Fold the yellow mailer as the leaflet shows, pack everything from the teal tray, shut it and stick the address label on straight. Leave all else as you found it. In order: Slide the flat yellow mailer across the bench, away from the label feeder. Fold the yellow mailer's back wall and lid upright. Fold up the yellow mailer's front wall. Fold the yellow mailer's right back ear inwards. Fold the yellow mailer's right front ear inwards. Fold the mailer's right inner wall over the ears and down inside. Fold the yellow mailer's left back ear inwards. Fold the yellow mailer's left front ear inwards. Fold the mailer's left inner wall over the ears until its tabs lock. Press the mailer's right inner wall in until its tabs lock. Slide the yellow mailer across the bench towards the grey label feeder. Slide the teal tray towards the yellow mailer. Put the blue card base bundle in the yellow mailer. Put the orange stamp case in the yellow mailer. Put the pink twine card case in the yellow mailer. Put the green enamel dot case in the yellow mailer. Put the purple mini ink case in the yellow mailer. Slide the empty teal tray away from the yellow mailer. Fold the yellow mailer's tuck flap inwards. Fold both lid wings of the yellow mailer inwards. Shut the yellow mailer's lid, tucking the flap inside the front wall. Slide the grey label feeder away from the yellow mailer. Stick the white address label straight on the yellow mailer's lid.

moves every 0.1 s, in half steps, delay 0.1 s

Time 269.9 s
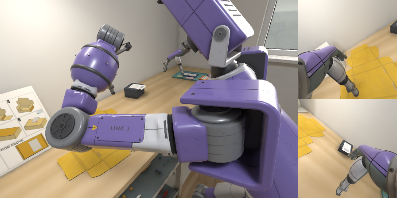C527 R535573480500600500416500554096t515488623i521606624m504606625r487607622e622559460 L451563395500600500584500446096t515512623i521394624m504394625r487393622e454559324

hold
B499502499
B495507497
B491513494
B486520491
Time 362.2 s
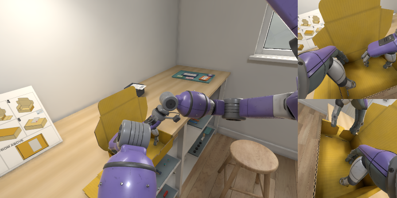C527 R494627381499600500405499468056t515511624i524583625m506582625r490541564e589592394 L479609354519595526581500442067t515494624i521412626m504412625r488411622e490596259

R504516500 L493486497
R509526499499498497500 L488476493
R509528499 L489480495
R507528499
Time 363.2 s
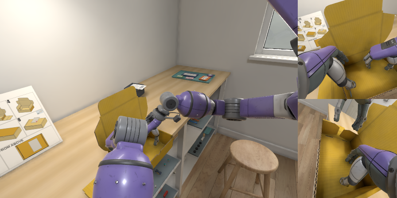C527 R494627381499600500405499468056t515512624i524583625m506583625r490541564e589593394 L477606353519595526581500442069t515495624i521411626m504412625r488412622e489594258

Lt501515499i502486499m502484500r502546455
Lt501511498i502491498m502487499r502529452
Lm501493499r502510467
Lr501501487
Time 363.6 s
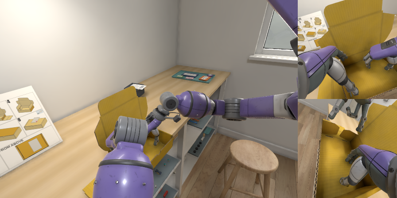C527 R494627381499600500405499468056t515512624i524583625m506583625r490541564e589593394 L477606353519595526581500442096t515512623i524395624m506394625r490460571e489594258

Lr500500495
hold
hold
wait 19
Le517524511
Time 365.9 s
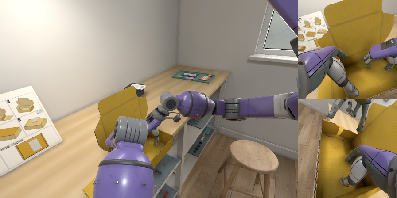C527 R494627381499600500405499468056t515512624i524583625m506583625r490541564e589593394 L477606353519595526581500442096t516513623i524394624m506394625r490460566e489594258

Le534546527
Le545556537
L498502504500500500500e549552543
Le552550546
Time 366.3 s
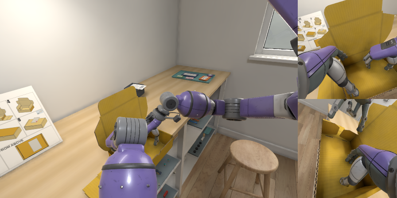C527 R494627381499600500405499468056t515512624i524583625m506583625r490541564e589592394 L477605353519595526581500441096t515513623i524394624m506394625r490460566e494601263

Le551542548
Le539530536
hold
L497502501
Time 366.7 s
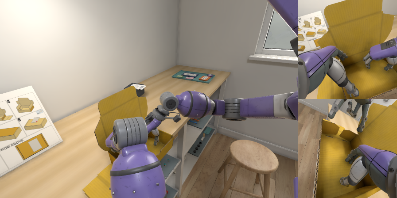C527 R494627381499600500405499468056t515512624i524583625m506583625r490541564e589593394 L477606353519594526581500441096t515513623i524394624m506394625r490460566e505610273

hold
hold
hold
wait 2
L509504473524490489500t499490502i500508501m500504500
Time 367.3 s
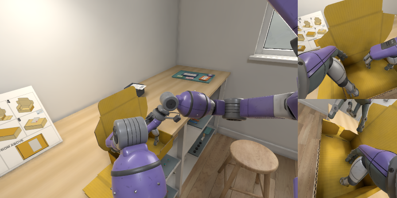C527 R494627381499600500405499468056t515512624i524583625m506583625r490541564e589593394 L477606353519595526581500441096t516513623i524394624m506394625r490460566e505610273

L522506444547480476500t499484502i500513501m500510500
L527510427556476470500t500483501i500515501m500512500
L527512427556476470500t500488500i500512500m500512500
L530522424555474473500t500489500i500512500m500512500
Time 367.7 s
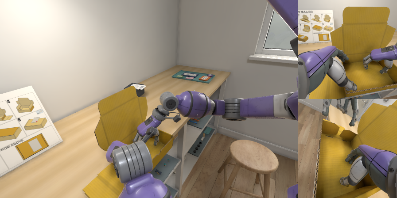C527 R494627381499600500405499468056t515512624i524583625m506583625r490541564e589593394 L481606345527581553587503451079t515498625i524407625m506403625r490460566e517620260

L531534416553472477500t500487500i500512500m500512500e654534394
L531548417541476485500t500485500i500512500m500512500e647510393
L527560420529482493500i500511500m500512500e631488397
L514572430532488492500t500498500i500505500m500511500e606472404
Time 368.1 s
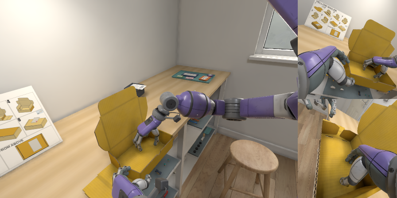C527 R494627381499600500405499468056t515512624i524583625m506583625r490541564e589593394 L488613327524550583596503471045t515481624i524423625m506419625r490460566e553627234

L500580439537492490500t500498500i500504500m500505500e566464415
L484584450541496485500t500502500i500501500m499500500e533472442
L475580461540498482500t501490498i499506499m500503499r500500499e520498500
L472570479537500485500t500499500i500501500m500501500r500500501e510516539
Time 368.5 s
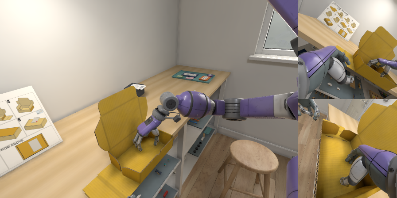C527 R495627381499600500405499468056t515513624i524583625m506583625r490541564e589592394 L488627315523525594597502476037t515479624i524428625m506426625r490460566e563622223

L475554507525500491500t501488498i499506499m500507499r500500499e489520541
L473536528512500497500t499503501i500498501m500501501r500500501e469514528
L464518539i500498500
L464504535
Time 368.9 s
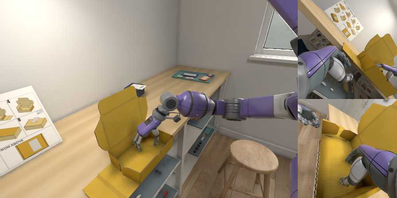C527 R495627381499600500405499468056t515512624i524583625m506583625r490541564e589593394 L482637317524508597597500476027t515473624i523431625m506430625r490460566e558625231

L479498519t500503500m500499500
hold
L499500502
hold
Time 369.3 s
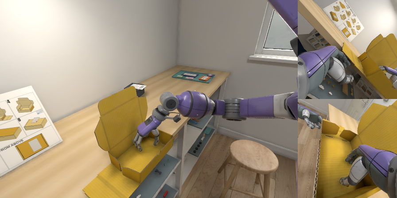C527 R495627381499600500405499468056t515512624i524583625m506583625r490541564e589593394 L478637320524508597597500476033t515477624i523429625m506429626r490460566e555626232

hold
L499476502498500499500
L498450504497500501500
L497440512495504513500
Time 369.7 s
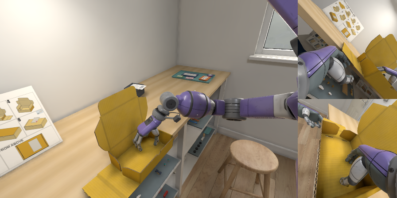C527 R495627381499600500405499468056t515512624i524583625m506583625r490541564e589593394 L479633321524509597597500476034t515478624i523429625m506429625r490460566e554626231

L494442519494506525500
L494448524494510541500i501499501
L494454525492512551500i501498501
L493454527489514556500
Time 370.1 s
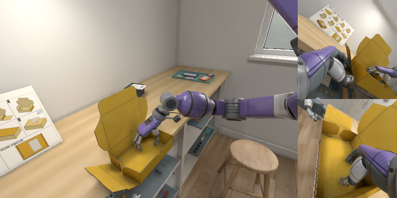C527 R494627381499600500405499468056t515512624i524583625m506583625r490541564e589593394 L478622324526519595594520471033t515478624i523431625m506429625r490460566e549624228

L496454529489514556500i501497500
L499456532487514555500
L503460534484512554500i501497500
L508468538483512556500
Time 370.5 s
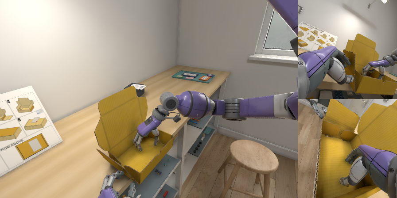C527 R495627381499600500405499468056t515512624i524583625m506583625r490541564e589593394 L477613330523538590575552459034t515478624i524429625m506429625r490460566e541624231

L514476539481514555500
L515480537480520552500i502495501
L511484531480524548500
L505490524477528544500i502491502
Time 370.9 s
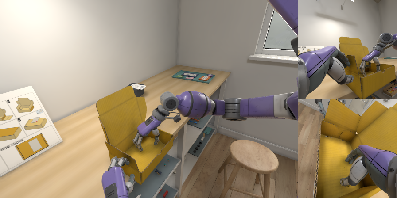C527 R495627381499600500405499468056t514511624i524582625m506582625r490541564e589593394 L479609337514559579541570441032t515478624i523433624m506429625r490460566e528621232

L504494521475532544500i502490502
L504496521473534543500
L505500524474534541500i503488503
L506502527470536540500i503487503
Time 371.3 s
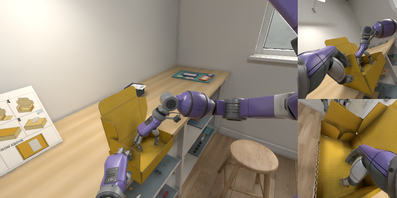C527 R495627381499600501405500468056t513510624i524581625m506581625r490541564e589593394 L479607339509574567509566426031t515478624i523434624m506429625r490460566e516616233

L508506527468536534500i503486503
L505510528466538529500i503486502
L504512528461540525500
L502514525460542522500i502489501
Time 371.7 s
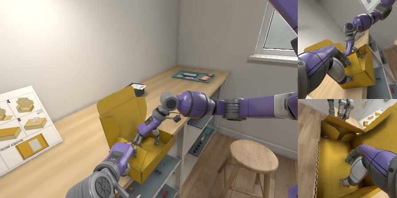C527 R495627381499600500405500468056t514511624i524581625m506582625r490541564e589593394 L480608343504588547473546416035t515478624i525426626m506429625r490460566e502607240

L501516522461538520500i500495500
L498522519464532513500i499499500
L499528517467524506500i499502499
L496532509470518500500i499504499
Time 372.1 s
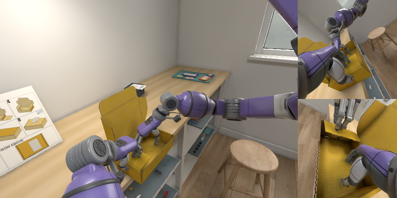C527 R495627381499600500405500468056t514511624i524582625m506582625r490541564e589593394 L480612346502598521446518418039t515478624i525419627m506429625r490460566e491597254

R504528500 L492534503470516498500i499507499
L493526501478510500500i499507499
Lm501498501
hold
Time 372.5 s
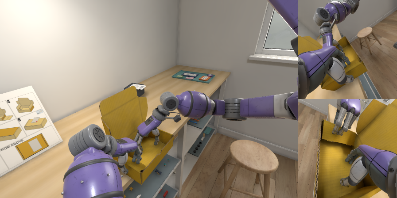C527 R495627381499600500405500468056t514511624i524582625m506582625r490541564e589593394 L480616346503600504439505421035t515478624i524427625m506428625r490460566e489593264

hold
L497506501m500501501
L498508499504498506500t500507500i500493500m500493501
L496514498511498515500i500491500m500491501
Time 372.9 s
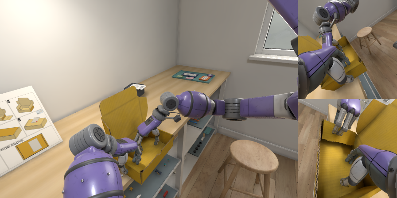C527 R495627381499600500405500468056t514511624i524582625m506582625r490541564e589593394 L480617346501600505439504421037t515479624i524427625m507426626r490460566e489593263

L496518498516498524500i500490500m500491500
L496518498518498529500t500503500
L494518498518498529500
L494518498518498529500
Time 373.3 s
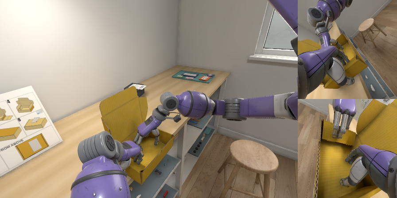C527 R495627381499600500405500468056t514511624i524582625m506582625r490541564e589593394 L479619346485598515439503421053t515485624i524417625m507417626r490460566e490596258

L494518498518498529500i500502500m499503499
L494518498518498529500i499504500
L496516498515500521500i499505501m500503500
L496510498508500512500i499505500
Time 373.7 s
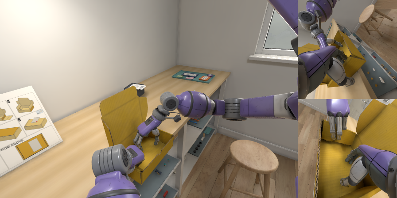C527 R495627381499600500405500468056t514511624i524582625m506582625r490541564e589593394 L478622346465590527439500421052t515485624i523416625m506420625r490460566e493600249

Li500505500
Li500505500
Li500506500
hold
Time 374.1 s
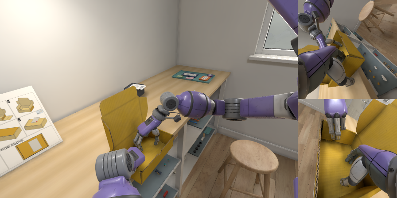C527 R495627381499600500405500468056t514511624i524582625m506582625r490541564e589593394 L478622346463588529439500421051t515485624i523419625m507421625r490460566e495601247

Li500506500
Lt500498500i500502500m500503500
Lt500495500i500500499m500505500
Li500499500m500505500
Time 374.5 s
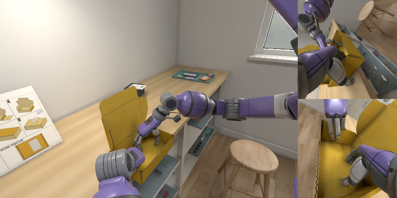C527 R495627381499600500405500468056t514511624i524582625m506582625r490541564e589593394 L478623346463588529439500421049t515485624i524420626m506422625r490460566e495601247

Lt500496500m500501500
Lt500496500
hold
Lt500497500
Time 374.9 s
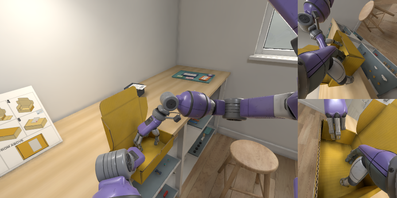C527 R495627381499600500405500468056t514511624i524582625m506582625r490541564e589593394 L478622346463588529439500421044t515479624i524418626m507423626r490460566e495601247

Lt500497500i499500500
Lt500497500i499500500
Lt500497500i500500499
Lt500497500i501500500
Lt500497500
Lt500497500
Lt500497500m500501500
hold
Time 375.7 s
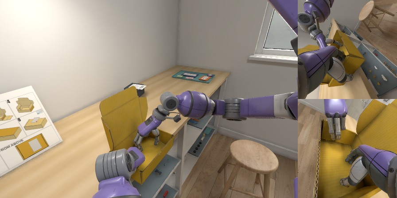C527 R495627381499600500405500468056t514511624i524582625m506582625r490541564e589593394 L478622346463588529439500421038t515472624i524417625m507422626r490460566e495601247

Lt500497500
hold
Lt500498500
Lt500498500
hold
Lt499498500
hold
Lt500498500
Lt500498500
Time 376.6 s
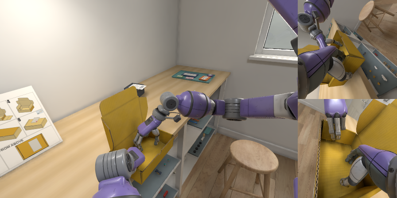C527 R495627381499600500405500468056t514511624i524582625m506582625r490541564e589593394 L478622346463588529439500421032t515466624i524417625m507422626r490460566e495601247

Lt500498500
Lt500498500
Lt500498500
Lt500498500
Lt500498500
Lt500497500
hold
Lt500494498i499504500m500505499r500500499
Lt502478490i499513499m499514496r500500497
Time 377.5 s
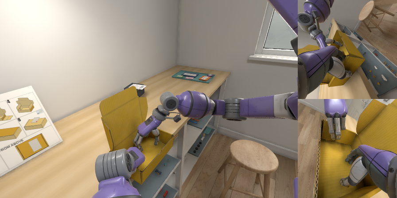C527 R495627381499600500405500468056t514511624i524582625m506582625r490541564e589593394 L478622345463588529439500421028t515463625i524417626m507422626r490460566e495601247

Lt505464479i498522496m499521492
Lt506462476i498521496m499521492r500500497
Lt506463477i499517496m499519493r500500497
Li499515497
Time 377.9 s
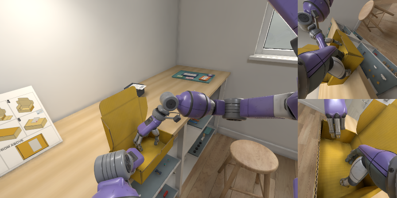C527 R495627381499600500405500468056t514510624i524581625m506581625r490541564e589593394 L477623345462588528439499421011t515456622i523429624m506431623r490460563e495601246

Li499511497m500515495r500500497
Lt505466479i499508498m500514495r500499497
hold
Lr500499497
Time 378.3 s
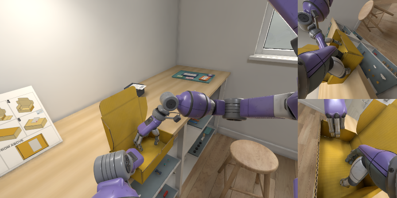C527 R495627381499600500405500468056t513510624i524581625m506581625r490541564e589593394 L477623344462588528439499421003t516453621i523434624m506435623r490459559e495601246

Li499509497
Lt505467478r500499498
hold
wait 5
L504502510494500489500t502473484i500506498m500512496r500499499
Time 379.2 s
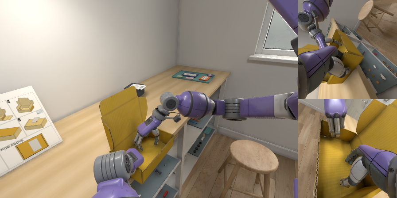C527 R495627381499600500405500468056t513510624i524581625m506581625r490541564e589593394 L477623344462588528439499421003t516452622i523434624m506434623r490458556e495600246

L502506510486500477500t501478488i500503499m500509497
L503510508479500472500t501481490i500501500m500507498
L504514506479500472500t501483492i501500500m500506499
L504518506478500471500t501484493i500499500m500505499
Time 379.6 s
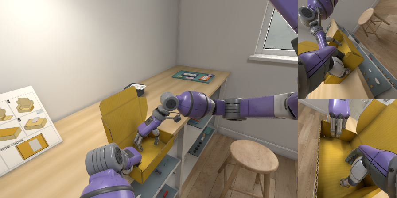C527 R495627381499600501405500468056t513510624i524581625m506581625r490541564e589593394 L477623344475595519439500421005t514453622i523433624m506434623r490457555e492599251

L502524505476500470500t502485493i500499500m500504499
L498530504476500470500t505483492i499500500m500504498
L497534501476500470500t506483492
L497536501482498477500m500502499
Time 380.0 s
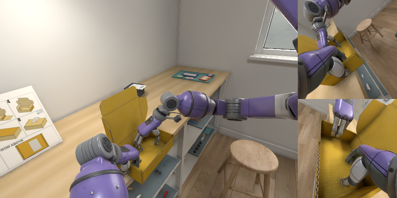C527 R495627381499600501405499468056t513511624i524582625m506582625r490541564e589593394 L478623344492599507438501421007t511457623i523433624m506436623r490457554e490596259

Lt506482492
hold
Lt506482493i500499500
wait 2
R502520501t503512500i500494500m500493500
R502512501t504527496i499486499m500485498r500500498
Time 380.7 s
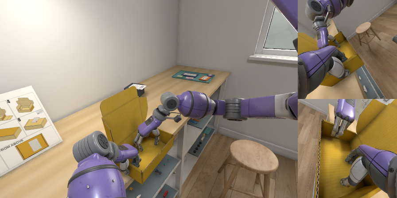C527 R495627381499600501405499468056t513511624i524582625m506582625r490541564e589593394 L478623345496600504438501421008t511458623i523432624m506437623r490457554e489595262

R502502501t505543488i498477496m500477494r500500497
R499490502t506544484i498476495m499478493 L497538497491498492500
R498464506t503528487i499480494m499482494r500500497
R498440506t498473509i502510503m500510505r500500505
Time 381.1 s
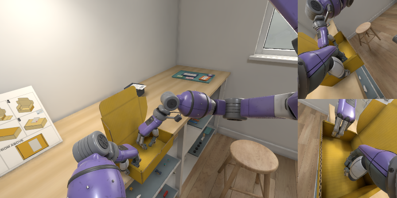C527 R496626381500600500405500468000t517549615i522561622m506561620r490541562e589592395 L478623344496600504438501421008t511458623i523432624m506437623r490457553e489595262

R497518501 L497502503500500500500t506483493
Rt497471510m501515506r500500505
Lt505482494i500503500m500505499
Ri500501501 Lt502486495m499508498
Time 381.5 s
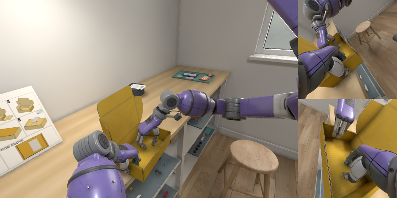C527 R496626381501600500405501468029t515526624i524570625m506570625r490540566e589593395 L477623345494600505438500422006t514453622i523431624m506434623r490456555e489595261

Lt501487495i500506499
R500494500 L501510498497500497500i500507499m499509497
R501466503500498500500 L502524496492498492500m500509497
R501440503 L503536493489496489500t500487494
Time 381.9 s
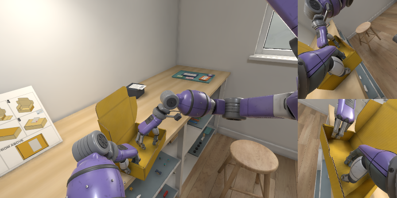C527 R496625381500600500405500468034t515522625i524571626m506571625r490540566e589592395 L478622345496600504438501422005t514453623i523431625m506435624r490457555e489594262

R501430503500496500500 L503538493t503484493i500504499m500506498
R507436505500490500500
R524454515500470500500
R543474522498452499500
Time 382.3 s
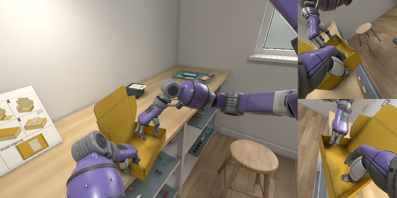C527 R497611382500600500407500464034t515522625i524571626m506571625r490540566e588587397 L478623345499600503439501421005t513454623i523432624m506436623r490457553e489594263

R551492528499444497500
R553502529499442497500
R548514525500448500500
R539524521500458500500
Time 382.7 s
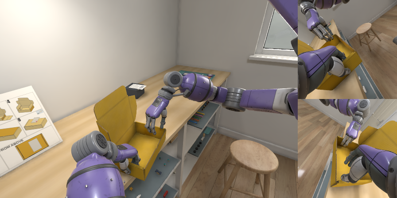C527 R507608386500600500426500432034t515522625i524571626m506571625r490540566e591583400 L478623345498600503439501421005t514454623i523432624m506436623r490457553e489594262

R521538513499476497500
R506548507
R499556502
R500550500
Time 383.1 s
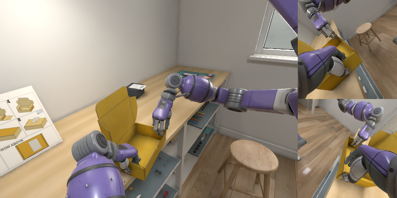C527 R513614389500600500441500419034t515522625i523571626m506571625r490540566e593585400 L478623345498600503439501421005t514454623i523432624m506436623r490457554e489594263

R500532500
hold
hold
hold
